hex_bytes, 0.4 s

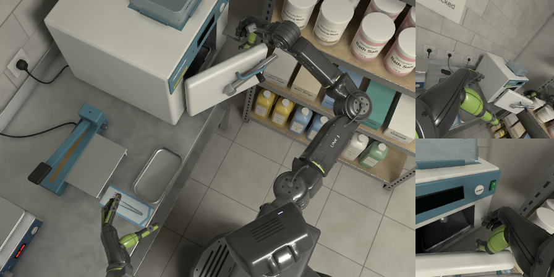R 116 1280 823, -46 89 -7, -13 1 99, 36, tips 17 22 124, 21 73 125, 4 73 125, -12 74 122, -28 76 110. L -169 1097 216, 51 38 77, 82 6 -57, 96, tips 15 12 123, 21 -106 124, 4 -106 125, -13 -107 122, -28 -104 102. Camera 1553, 1 94 35, 100 -1 0

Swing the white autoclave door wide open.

77552E7D184D81667D9978008008008008008008008008008008008008008008007FD7FB7FE800800800000800800800800800800800800800800800800800800800
